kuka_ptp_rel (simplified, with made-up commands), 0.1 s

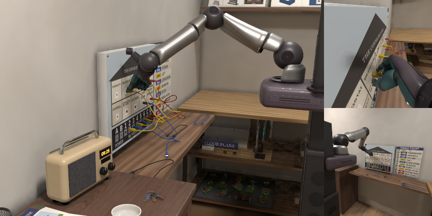R joints 2 65 44 72 79 -81 -7, 725 84 309, 65 -7 -76, -5 -100 5, 13, tips 15 27 124, 15 67 126, 6 44 74, -10 41 66, -22 39 59. Torso joints 866. Base. Camera 57 1600 624, 31 -92 -24, -95 -32 1

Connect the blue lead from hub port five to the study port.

PTP_REL {A1 1.03, A2 -1.71, A3 0.66, A4 2.83, A5 0.39, A6 0.32, A7 0.14}
GRIP(12.8)
